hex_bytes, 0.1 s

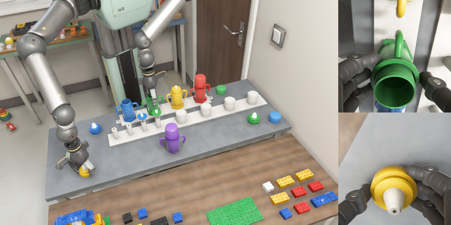R -429 912 653, -1 100 0, -84 0 54, 51, tips 0 -36 144, 23 23 145, 0 33 146, -23 25 146. L -147 833 1010, 0 100 -1, 30 -1 -96, 60, tips 0 40 145, 23 -28 146, 0 -38 147, -23 -31 146. Base. Camera 933, -5 68 73, 100 7 0

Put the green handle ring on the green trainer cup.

800800800800800800B658008008008008008008008008008008008008018017968008008005E98008308008007B18018007D78018007C4801800800800
